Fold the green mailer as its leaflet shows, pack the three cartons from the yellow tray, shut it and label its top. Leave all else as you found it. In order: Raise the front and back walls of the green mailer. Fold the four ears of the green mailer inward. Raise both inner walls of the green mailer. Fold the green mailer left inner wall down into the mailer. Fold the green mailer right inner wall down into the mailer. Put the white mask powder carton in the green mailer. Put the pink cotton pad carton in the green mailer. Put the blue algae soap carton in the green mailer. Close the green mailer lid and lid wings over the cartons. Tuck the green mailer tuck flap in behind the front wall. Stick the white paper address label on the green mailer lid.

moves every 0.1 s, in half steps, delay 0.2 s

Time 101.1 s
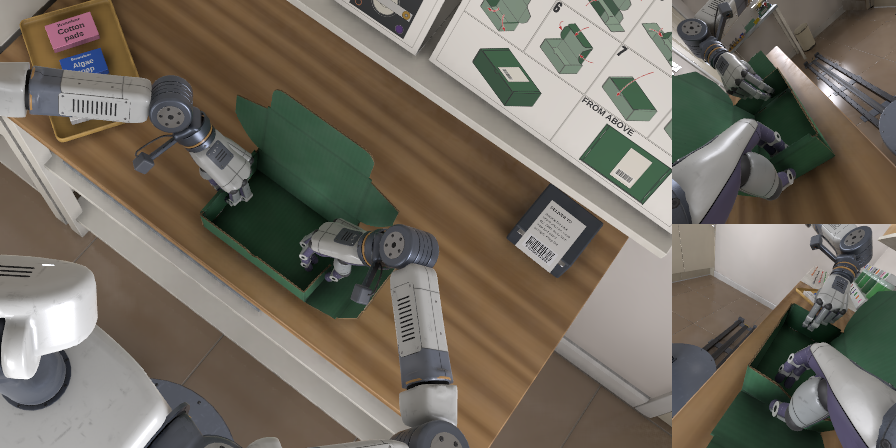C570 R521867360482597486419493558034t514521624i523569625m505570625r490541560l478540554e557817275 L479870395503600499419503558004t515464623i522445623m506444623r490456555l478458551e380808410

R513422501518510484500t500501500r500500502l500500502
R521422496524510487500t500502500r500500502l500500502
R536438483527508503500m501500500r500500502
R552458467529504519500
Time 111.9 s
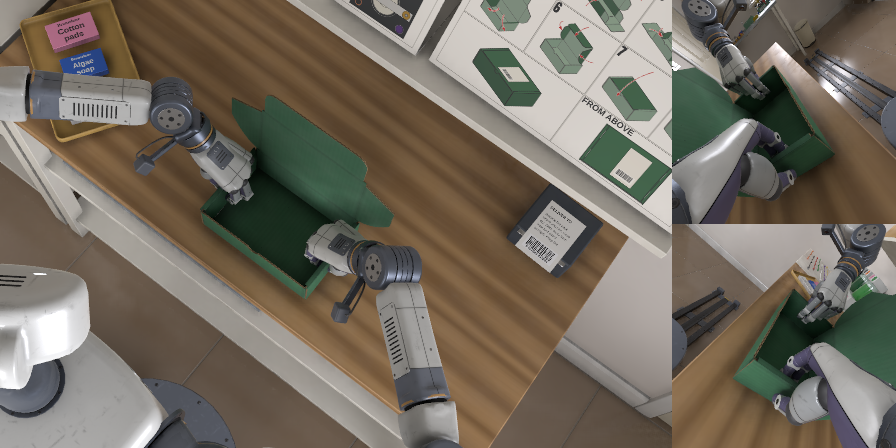C570 R524871363501600505422497563004t515535623i522554623m505555622r490543553l478542550e558815270 L479871396504600502418502558004t515465623i522446623m506445622r490456555l478458550e381809409

R503524508 L506522507
Rm500495498
R502524505 L506524507492498503500
Rt503522491
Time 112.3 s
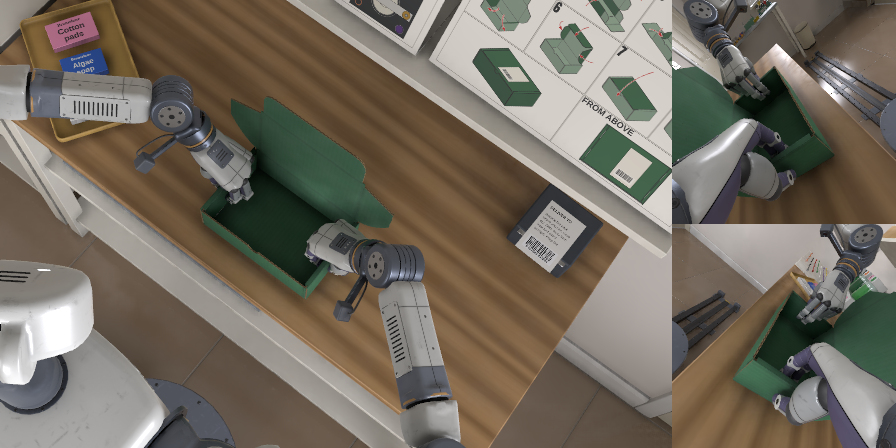C570 R524871363499600504422496563005t515535623i522554623m505555622r490543554l478542551e558815270 L479871396504600500418503558005t515465623i522446623m506445622r490456555l478458551e381809409

hold
Rt503520493i500496499
R502518505t501509497i500498499m500498499r500500501
R502512505498500505500t500499500i500501500m500501500r500500501
R504504506t500497500i500503500m500503500r500500501
R505496504499500506500t500496500i500505500m500505500r499500500
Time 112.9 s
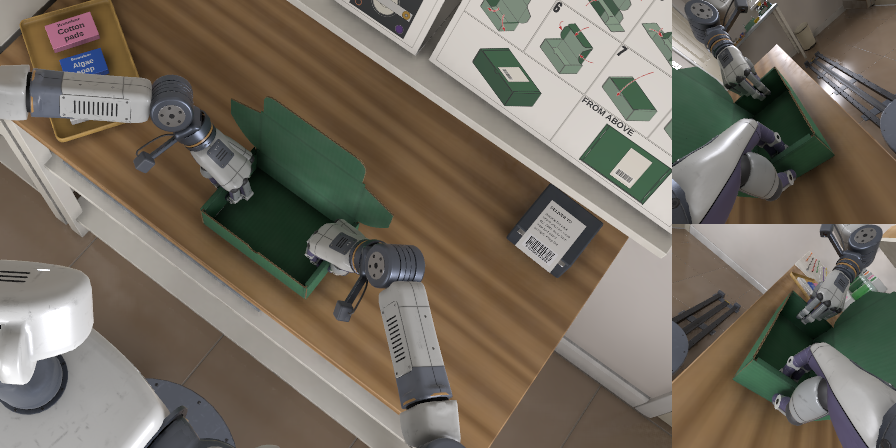C570 R524871363498600504422496563006t515535623i522555623m505555623r490543554l478542551e558815270 L480871396504600499419504558005t515465624i522446623m506445622r490456555l478458551e381809409

R505480504t500489500i500513501m500513501r500500503l500499501
R503462503t501488500i501512502m500513502r500499503l501498505
R509442504500500504500t501492501i501510502m501510502r500499505l501499504 L498524504
R520432500503498508500i501505501r500498507l500500504e513470491
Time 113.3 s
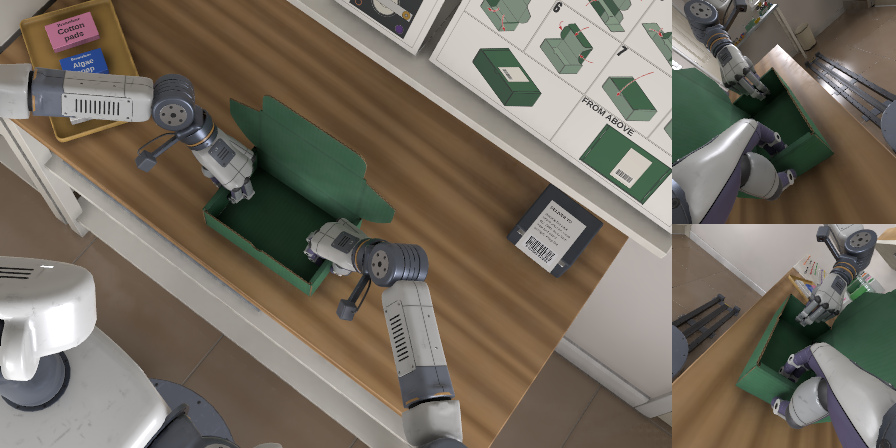C570 R524868363496600504422494563024t514526624i522564624m505565623r490543556l478541551e559814269 L480871396504600499419504558004t516464623i522445624m506445622r490456555l478458551e381809409

R543440497510494518500t500500501m501502501r500498506l500499504
R567460493518490528500t500501500i500502500r500500503l501499504
R581478491521490536500i500501500r500500502
R587484491523490537500r500500502
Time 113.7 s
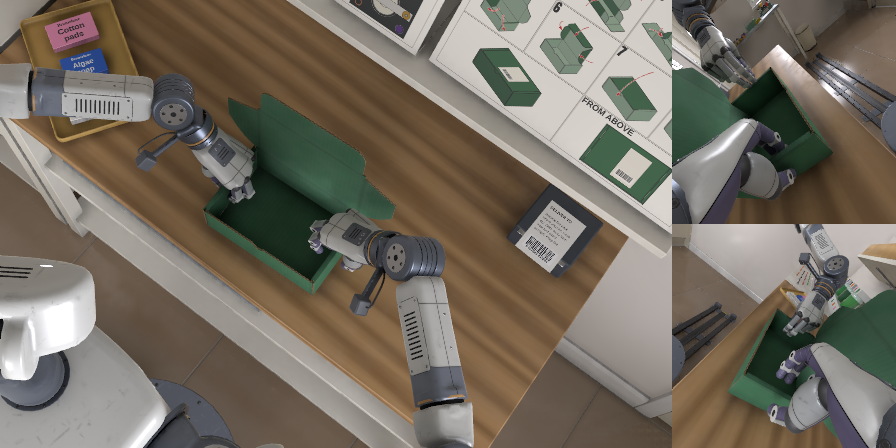C570 R529854363487599509421485560036t515520625i524572625m506572625r490541563l478539557e560810265 L480871397504600499418504558004t516464623i522444624m506444622r490456555l478458551e381809409

R587484493523488537500l500500501
R585486492523488537500
R583486500522490534500
R579490509520492529500
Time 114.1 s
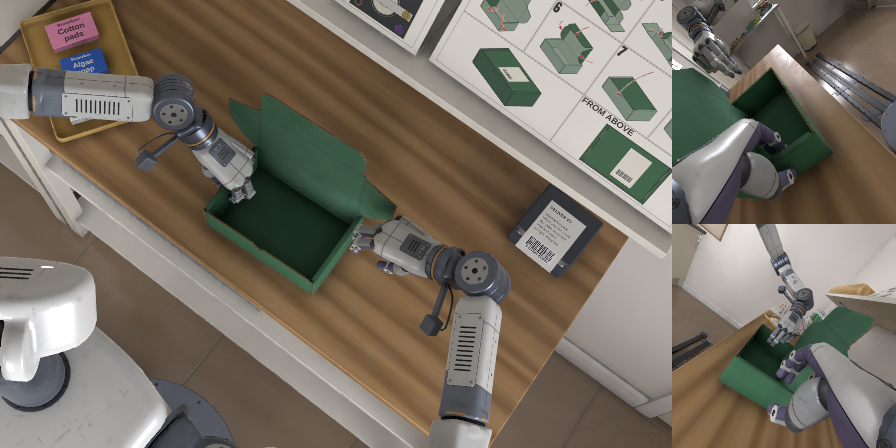C570 R545849360461589523425455548036t515521624i523572625m506572625r490541565l479539559e559814266 L480871397504600499418504558004t516464623i522444624m506444622r490456555l478458551e381809409

R565494536515494520500
R544500562506496511500
R503502576
R463502573e488494552
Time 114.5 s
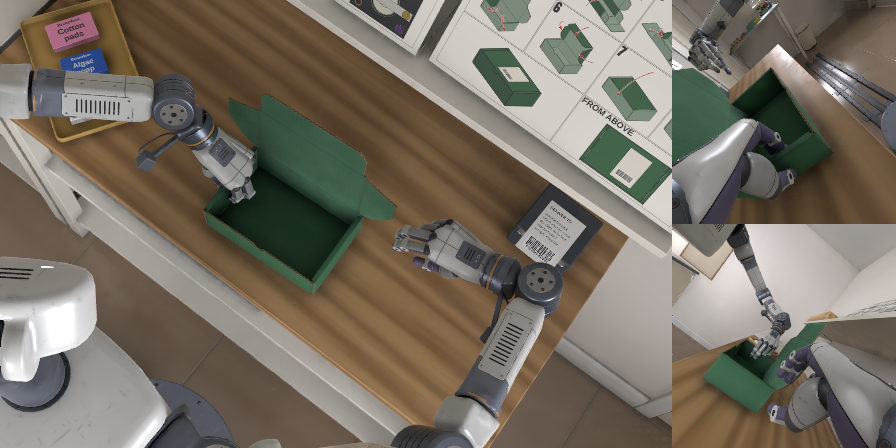C570 R559846364444576532433435537036t515521624i523572625m506572625r490541566l479539560e556814284 L480871396504600499418504558004t516464623i522444624m506444622r490456555l478458551e381809409

R448504538e499510493
R457504494e508518449
R464508468
R464506464500500500500i500502500m500501500
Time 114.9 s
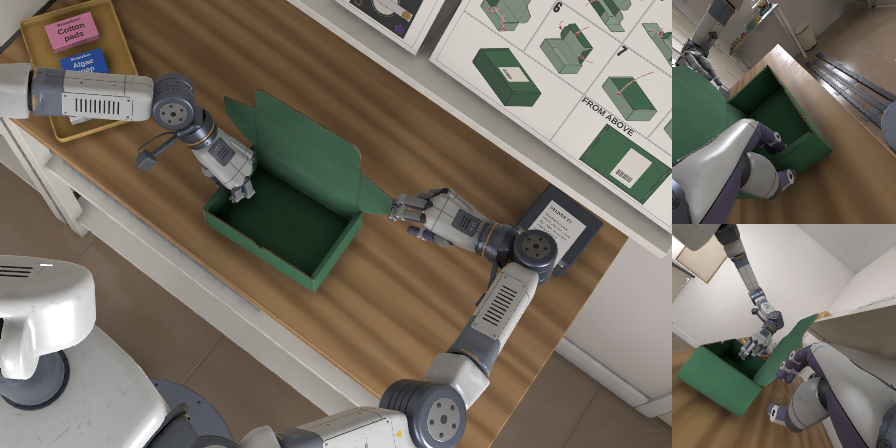C570 R553846374443576531433435537036t515521624i523571625m506572625r490541566l479539560e555815286 L480871397504600498418504557004t516464623i522444624m506444622r490456555l478458550e381809409

R457504474499502497500
R449504486497508497500
R449502497494520493500i500501501
R452502505493532492500i499501501m502503501
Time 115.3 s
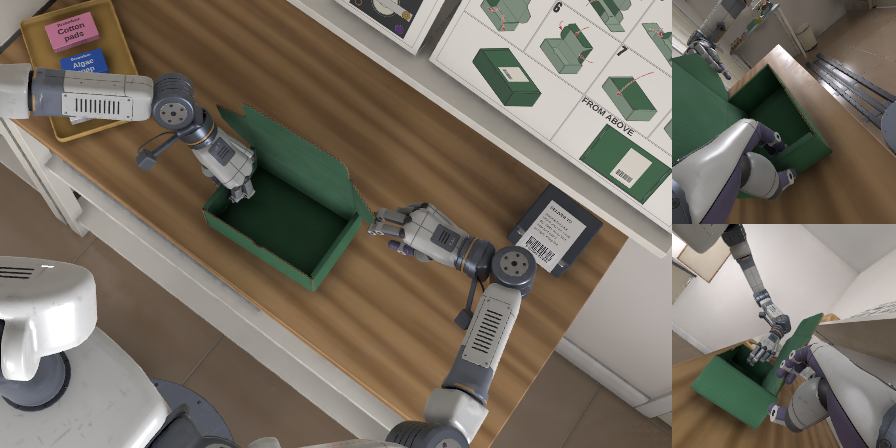C570 R545846367445577532433436538036t515521624i524573625m505571625r490541566l479539560e556819272 L480871397504600498418504557004t516464623i522444624m506444622r490456554l478458550e381809409

R459498512493542492500e507488426
R467498516493546492500i498500500
R469498521493546492500
R468498527494542495500
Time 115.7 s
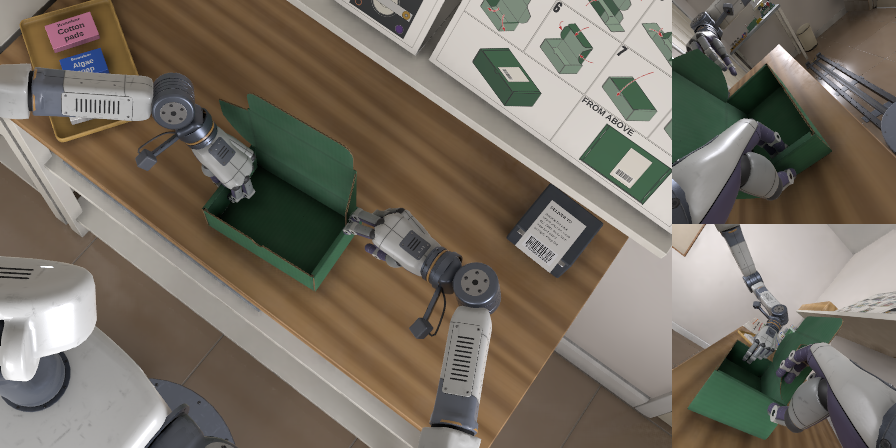C570 R535845368458582540441442557037t515521624i524573626m507572625r490541566l479539560e557817257 L480871397504600498418505557004t516464623i522444624m506444622r490456554l478458550e381809409

R486500516498516499500
R517504497503482503500i501499499
R542510484506460507500m500502500
R553510480507452508500
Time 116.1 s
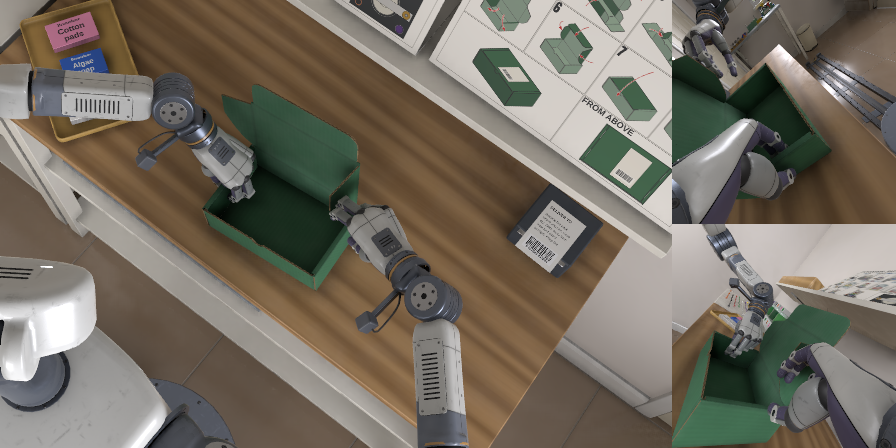C570 R531845370468584544452446569037t515521624i523573626m507572625r490541566l479539560e557816254 L480871397504600498418505557004t516463623i522444624m506444622r490456555l478458550e381809409

R556508479507452508500
R558508478506454507500
R540506470497470497500e510482531
R514508458486492483500m499499500
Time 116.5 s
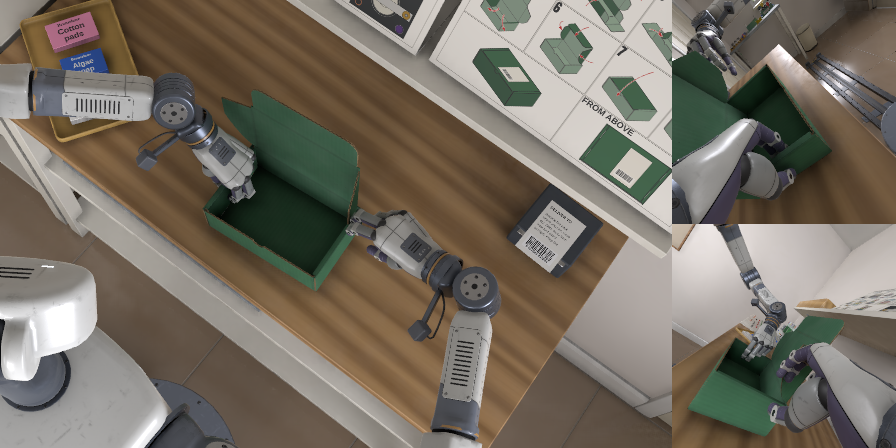C570 R541846365451580536436440547037t515521624i524572625m507574625r490541566l479539560e556819265 L480871397504600498418504557004t516464623i522444624m506444622r490456555l478458551e381809409

R499508449479506473500
R493508448478512470500
R491508452479512469500m500499500
R491510452479512469500
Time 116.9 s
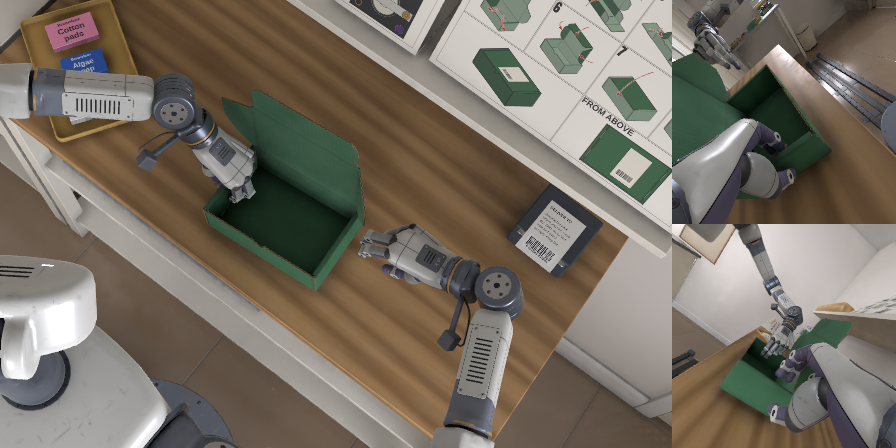C570 R544848355460588525427453549036t515521624i524572625m506573625r490541566l479539560e559812256 L480871397504600498418504557004t516464623i522444624m506444622r490456555l478458551e381809409

R478516453482510477500
R459522455488508483500
R462520467
R482510487
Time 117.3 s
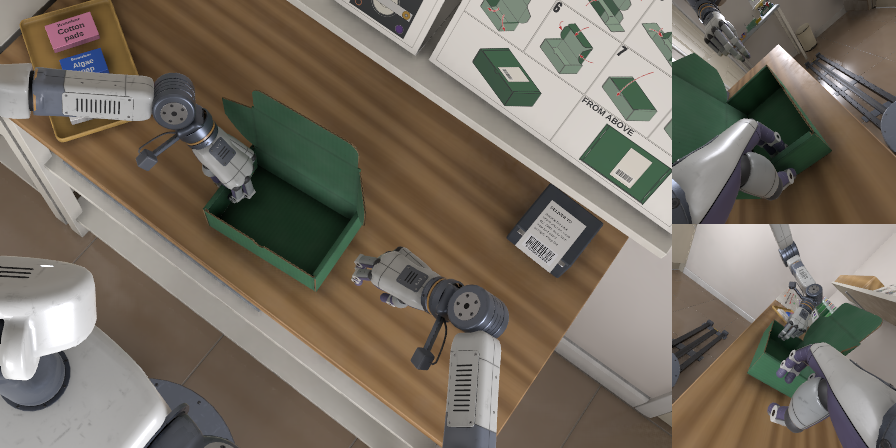C570 R540850344481597515424475560036t515521624i524572625m506572625r490541566l479539560e560805244 L480871397504600498418504557004t516464623i522444624m506444622r490456555l478458551e381809409

R497504501
R502504505498500499500
hold
hold
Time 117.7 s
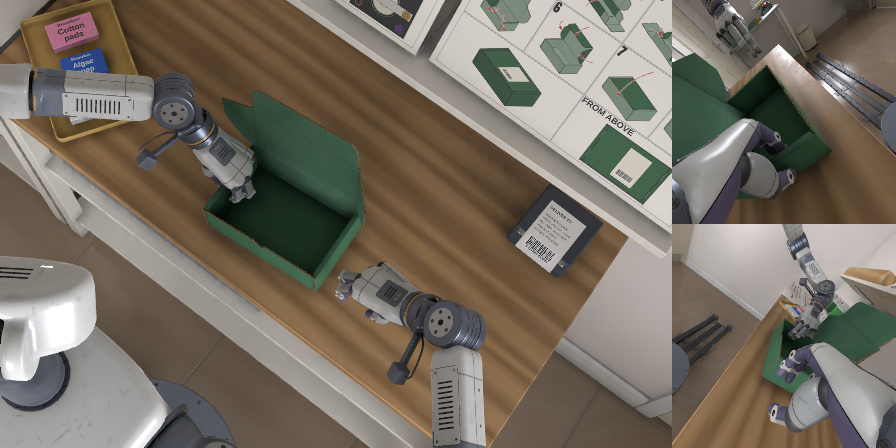C570 R536852341483598514424478561036t515521624i524572625m506572625r490541566l479539560e560804242 L480871397504600498418504557004t516464623i522444624m506444622r490456555l478458551e381809409

hold
hold
hold
R505502504
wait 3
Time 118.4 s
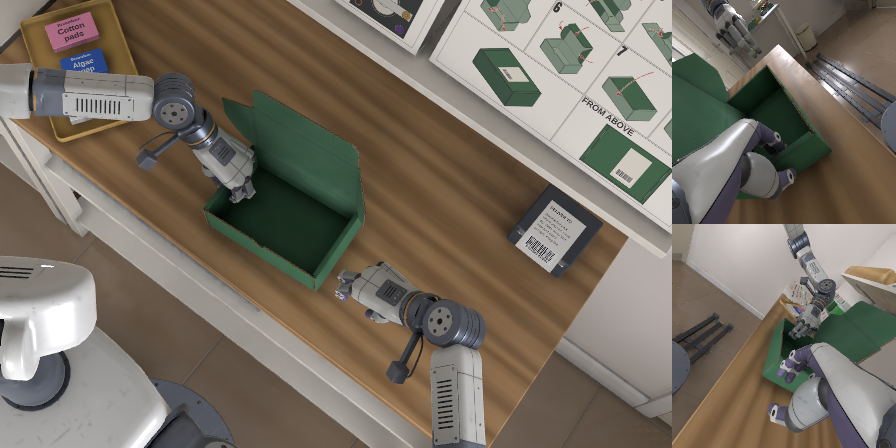C570 R536852341484598513424479561036t515521624i524572625m506572625r490541566l479539560e560804242 L480871397504600498418504557004t516464623i522444624m506444622r490456555l478458551e381809409

L500514500497494503500t501486495i500504499m500503499
L503508499496492500500t500497499i500501500m500501500r500500501
L503500497496490500500t500501500i500498500m500499500r500500499
R501502503 L503492497496490500500t500503500i500496500m500496500r500500499
L503474499t500506500i500492501m500492501r500501501l500500501
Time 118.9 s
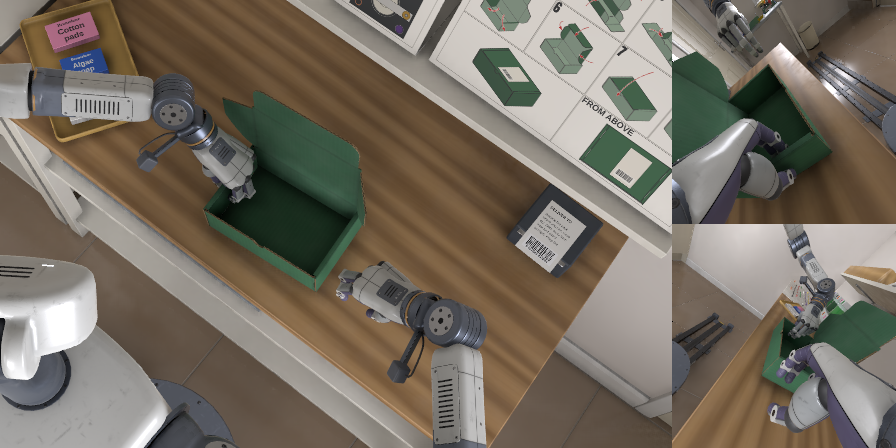C570 R537852341484598513424479561036t515521624i524572625m506572625r490541566l479539560e560804242 L481871397504600497416505555006t515465624i523444624m506444622r490456555l478458551e380809409

L498452499t500521500i500480501m500479502r500503505l500501504e494474508
L482432505500506500500t500528501i500475502m500473503r500502504l501503504e482460511
L460422515502514501500i501478501m500478502r500502506l500501504
L426438528503524503500t500511500i501487500
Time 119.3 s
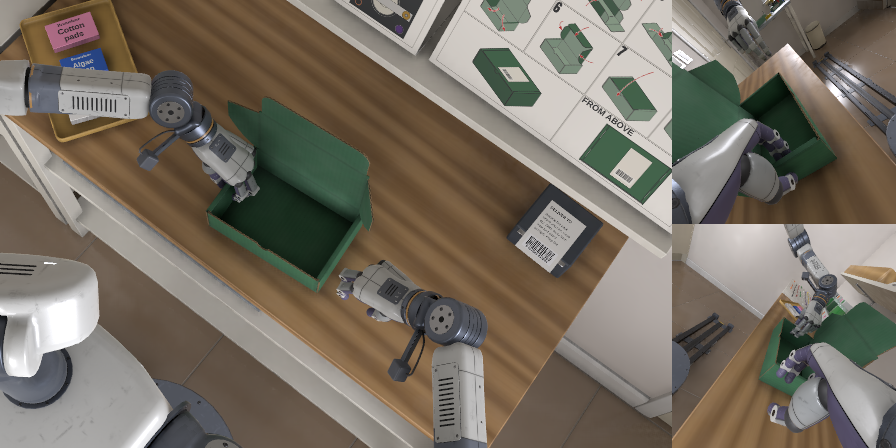C570 R537852341484598513424479561036t515521624i524572625m506572625r490541566l479539560e560804242 L480864396504600496415505552035t515479624i523429625m506428624r490458558l478459553e378804411

L398462537502532505500m500496500r500500502l500500502
L386480549502536505500m500498500r500500502
L390490560503536503500r500500502l501500502
L397500572501532503500r500501503
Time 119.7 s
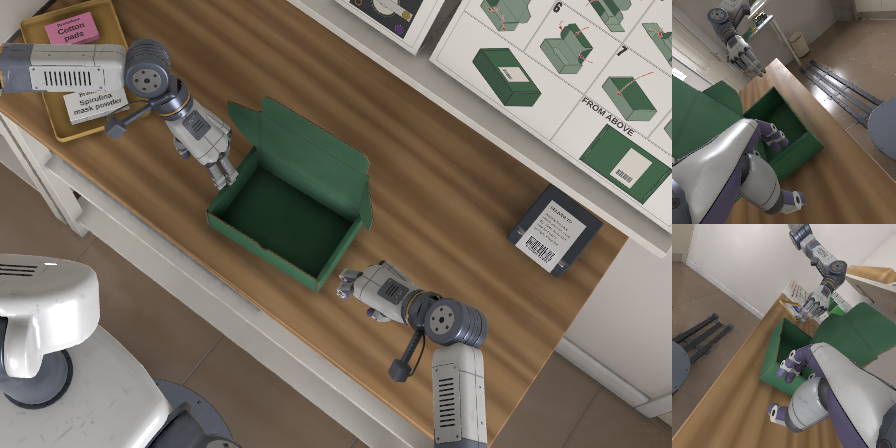C570 R537852341483598513424479561036t515521624i524572625m506572625r490541566l479539560e560804242 L464852402501600498426502567069t515495624i524411625m506412626r490459562l478460556e366798409

L404508582501530503500r500500502l500500502e471486491
L408514588499528502500e486484498
L406516591499528502500
L406516591499528502500
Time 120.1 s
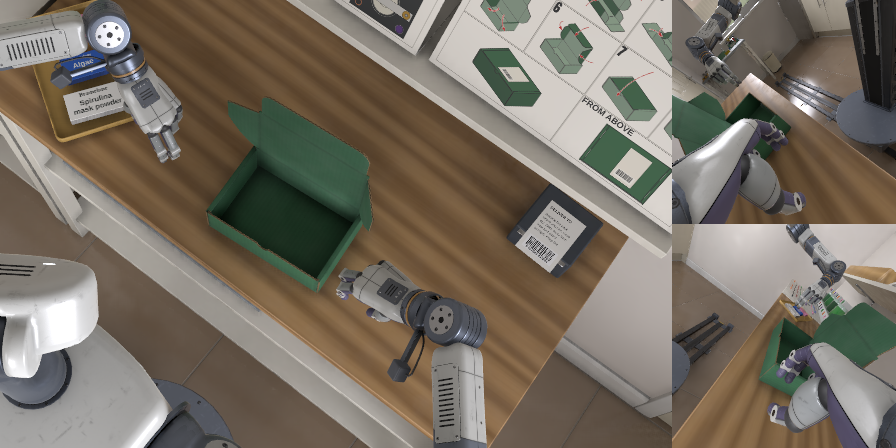C570 R537852341483598513424479561036t515521624i524572625m506572625r490541566l479539560e560804242 L443852418500600499443501582070t515496624i524411625m506411626r490460565l478460559e359795407

L408518588501528503500l501500501
L422532576501524503500
L438544560502520501500
L465536535
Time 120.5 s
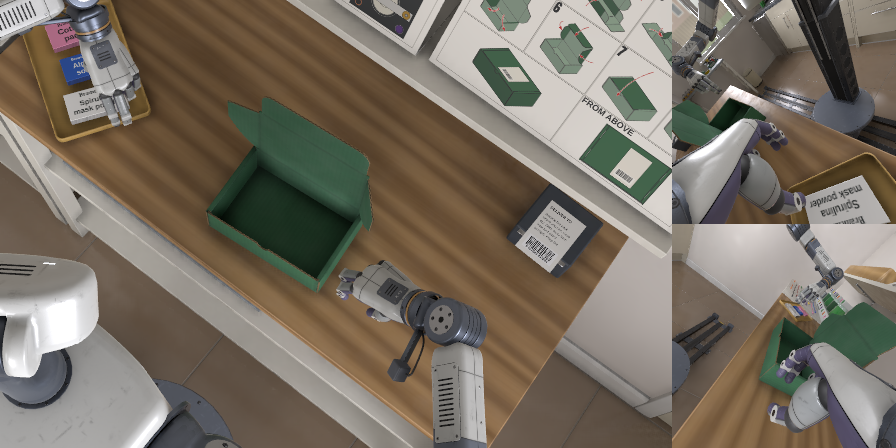C570 R537852341484598513424479561036t515521624i524572625m506572625r490541566l479539560e560804242 L423856436500600498460501591070t515496624i524411625m506411626r490459566l479461560e360795408

L487516514
hold
hold
L502528501502502501500
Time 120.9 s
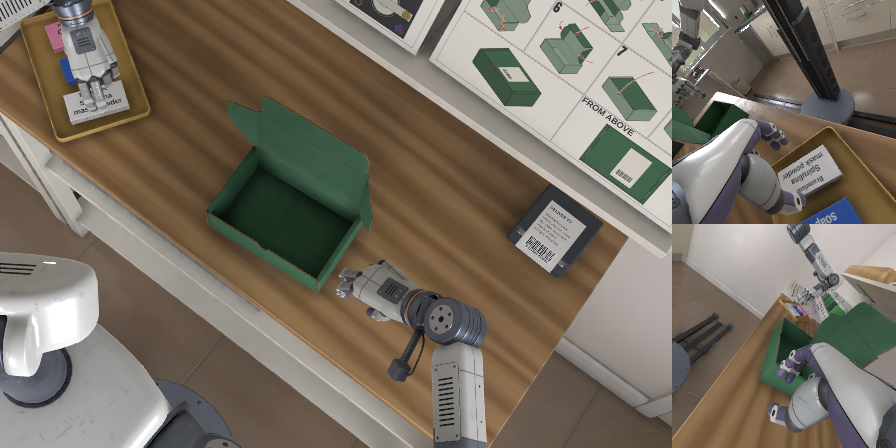C570 R537852341484598513424479561036t515521624i524572625m506572625r490541566l479539560e560804242 L417861442500600499466501594070t515496624i524411625m506411626r490459566l479461560e362797408

L502554501
L502562501
L501548503503500499500e511512500
L500540500
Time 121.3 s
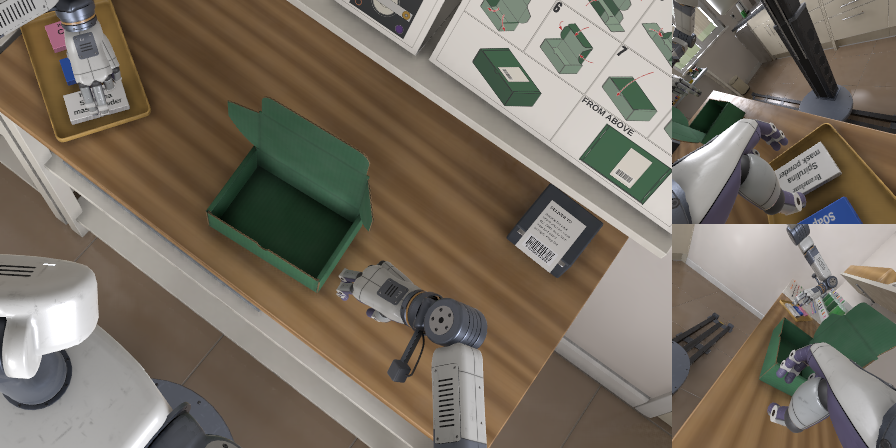C570 R537852341484598513424479561036t515521624i524572625m506572625r490541566l479539560e560804242 L417868442499600499467500594070t515496624i524411625m506411626r490459566l479461560e364800408

L498532499
L498520499
L500508500
hold
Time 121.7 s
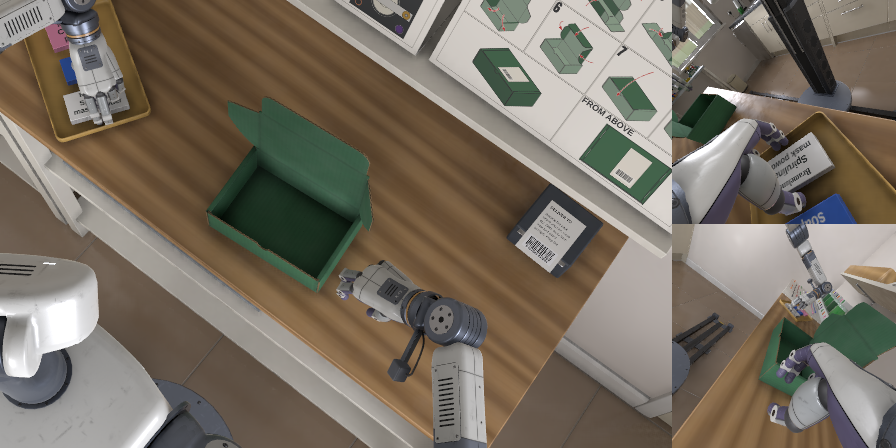C570 R537852341484598513424479561036t515521624i524572625m506572625r490541566l479539560e560804242 L417876442500600500467499594069t515496624i524411625m506412625r490459566l479461560e365802408

hold
Lt500495500i500505500m500505500
hold
Lt500495500i500505500m500505500
Lt500496500i500505500m500505500
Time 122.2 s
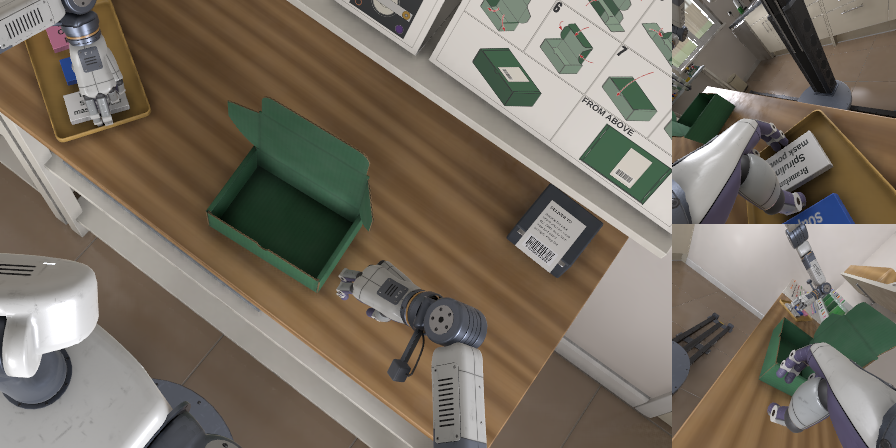C570 R537853341484598513424479561036t515521624i524572625m506572625r490541566l479539560e560804242 L417876442500600500467500594064t515493624i524414625m506415625r490459566l479461560e365802408

Lt500496500i500505500m500505500
Lt499496500i500505500m500505500
Lt499501500i500505500m500501500
Lt500499500i500501500m500501500
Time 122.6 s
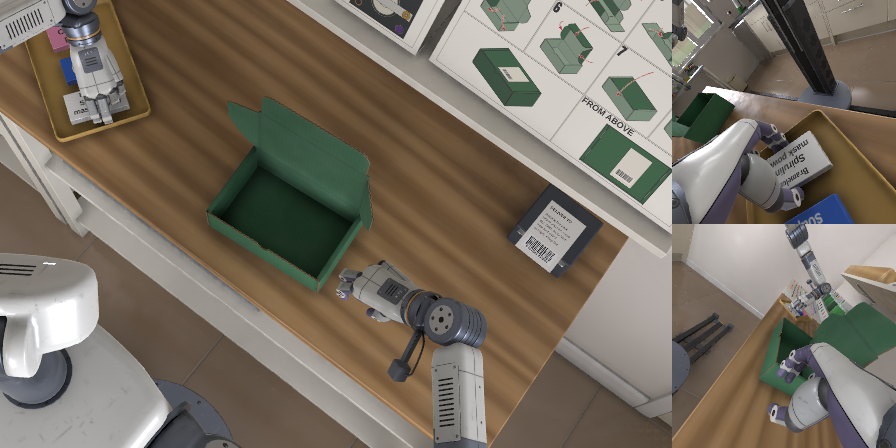C570 R537853341483598513424479561036t515521624i524572625m506572625r490541566l479539560e560804242 L417876442500600501467499594054t515489624i524420625m506420626r490459566l479461560e365802408

Lt501494500i500501500m500503499l500500499
Lt501488499i500502500m500505499r500500497l500500497
Lt501487499i500505500m500506499
Li499505499r500500497l501500497
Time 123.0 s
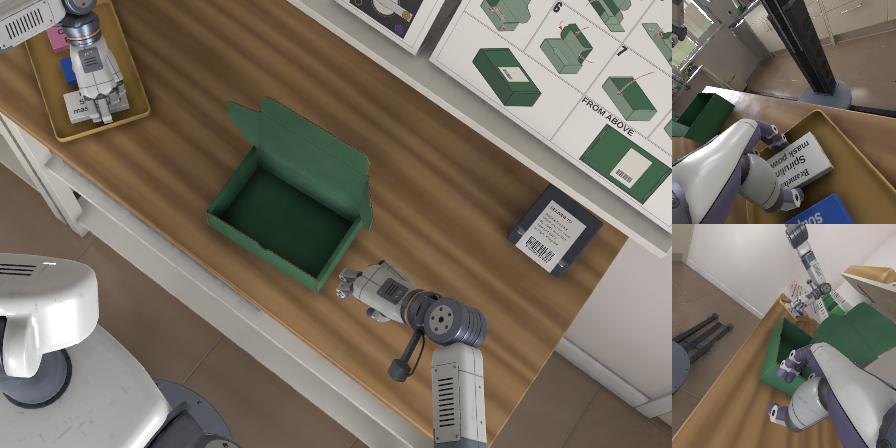C570 R537853341484598513424479561036t515521624i524572625m506572625r490541566l479539560e560804242 L417876442500600501467499594053t515489625i524421626m506421625r490459566l479461559e365802408

Lt501488499i499507499m500508499r500500497l501500498
Ll501500498
L502496501r500500497l500500498
L500476500
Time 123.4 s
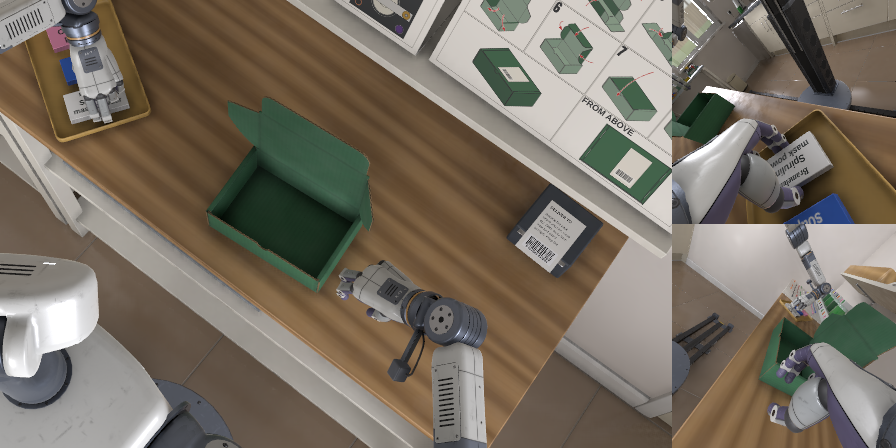C570 R537853341484598513424479561036t515521624i524572625m506572625r490541566l479539560e560804242 L417876442500600501467499594051t516488624i523422625m507422626r491460561l479460555e365802408

L503452499m500506498r499500497l500500498
L508434493500496500500
L517428481500492500500r500499498l500499498
L540438459500484500500
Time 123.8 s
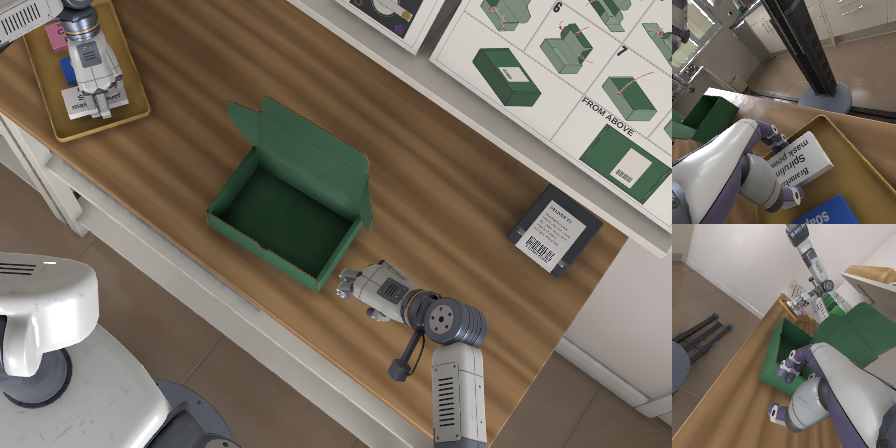C570 R537853341483598513424479561036t515521624i524572625m506572625r490541566l479539560e560804242 L418868442500600501466499594051t516488624i523422625m507422625r490460558l479460553e363799408

L563452438500476500500e476480496
L579466422498468499500t500487499r499499499l500499499
L587472414498464499500
L590476409498464499500
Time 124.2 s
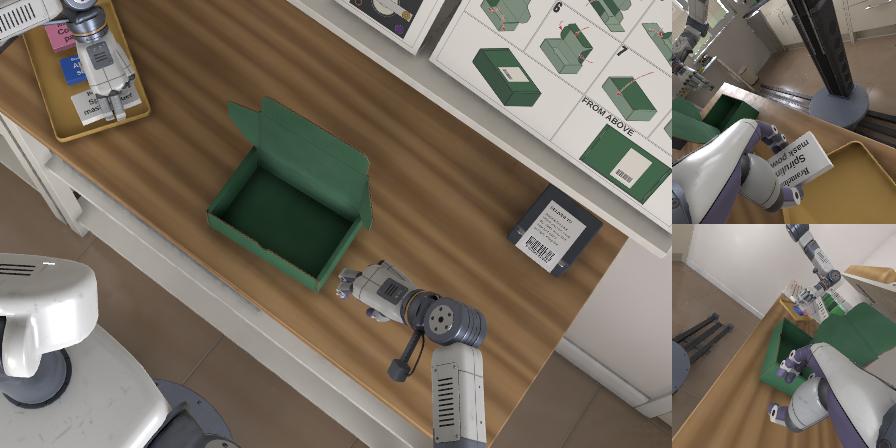C570 R537853341483598513424479561036t515521624i524572625m506572625r490541566l479539560e560804242 L430857431499600501451499587051t516488624i523422625m507422625r490459557l479459552e358795407

L589476411498464499500r500498499
L592476412500464500500e515498507
L597478417500466500500e529498513
L599486426499474497500
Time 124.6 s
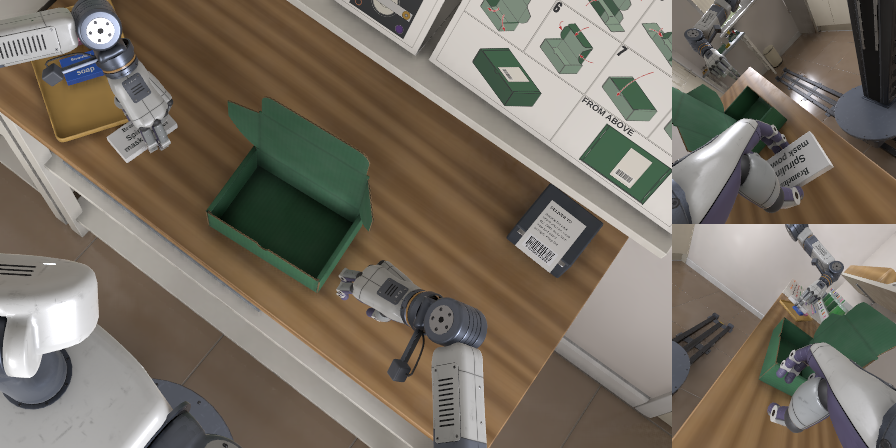C570 R537852341484598513424479561036t515521624i524572625m506572625r490541566l479539560e560804242 L448852412499600500431499572051t516488625i523422625m507422625r490457556l478459551e358795407

L604494435499480497500
L607498443498484499500
L609500448500486500500
L607504452501488498500e597514513
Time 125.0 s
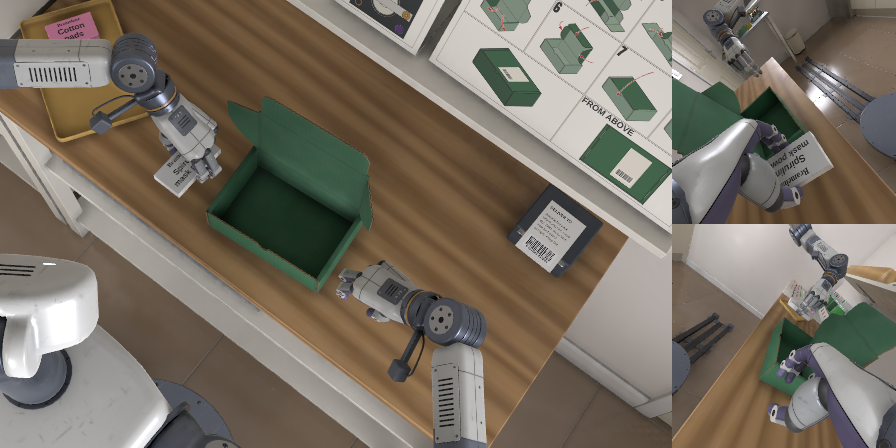C570 R537853341484598513424479561036t515521624i524572625m506572625r490541566l479539560e560804242 L469850398499600500420499560051t516488625i523422625m507422625r490457556l478459551e372798411

L604506455501490498500e597510509
L597510460500492500500e596512502
L592514467e592514496
L588516470e588514489
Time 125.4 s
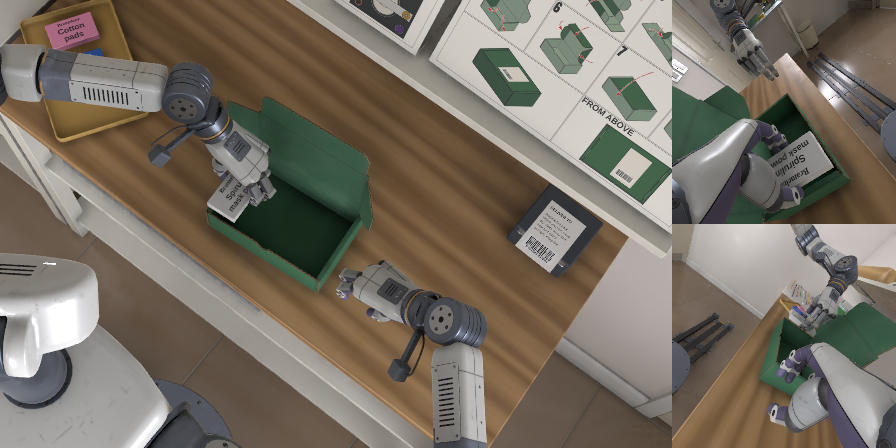C570 R537853341484598513424479561036t515521624i524572625m506572625r490541566l479539560e560804242 L491852389499600500416499554051t516488625i523422625m507422625r490457556l478459551e392801413

L580516473e581512486
L551510484501500498500
hold
L500498500
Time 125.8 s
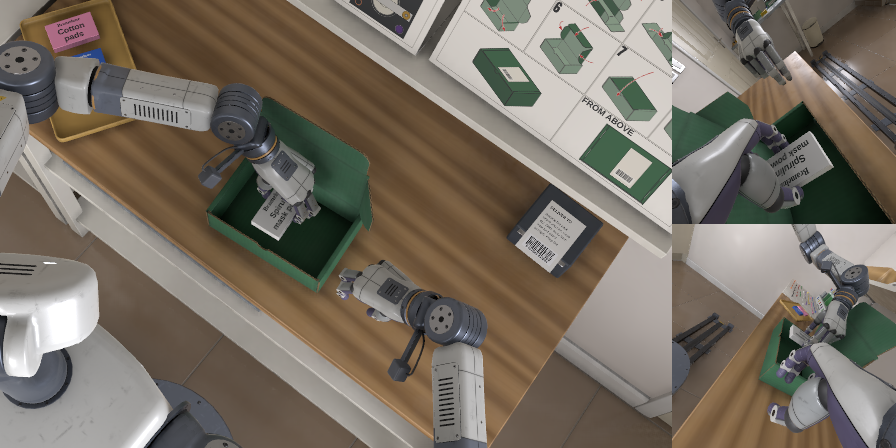C570 R537853341483598513424479561036t515521624i524572625m506572625r490541566l479539560e560804242 L507855383499600500416499554051t516488625i523422625m507422625r490457556l478459551e408803411

hold
L499506502
L501536503
L503566503
